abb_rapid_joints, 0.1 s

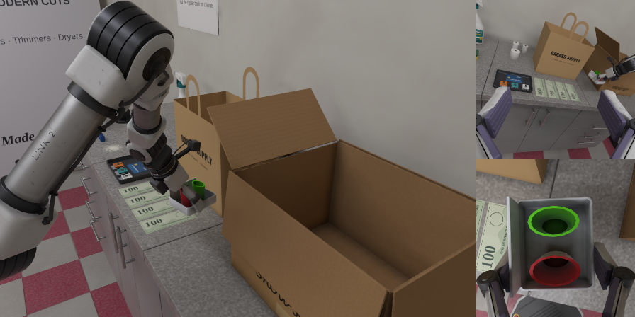R joints 158 32 130 -102 -35 104, 491 -406 134, 40 -24 -88, -51 -86 0, 79. L joints 167 49 111 52 -46 81, 545 281 366, 48 -87 -11, -80 -48 36, 96. Torso joints 637. Camera -280 -725 648, 88 22 -43, 24 -97 0
T_ROB_R: MoveAbsJ [158.3,32.1,130.4,-102.2,-35.0,104.5], vmax, fine, tool0;
T_ROB_R: g_MoveTo 78.8;
T_ROB_L: MoveAbsJ [167.1,49.0,110.8,52.2,-46.1,81.2], vmax, fine, tool0;
T_ROB_L: g_MoveTo 96.0;
Set_torso [637.4];

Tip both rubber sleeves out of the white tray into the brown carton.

T_ROB_R: MoveAbsJ [161.1,21.0,125.1,-81.0,-31.6,95.5], vmax, fine, tool0;
T_ROB_R: g_MoveTo 65.0;
T_ROB_L: MoveAbsJ [167.1,49.0,110.8,52.1,-46.1,81.2], vmax, fine, tool0;
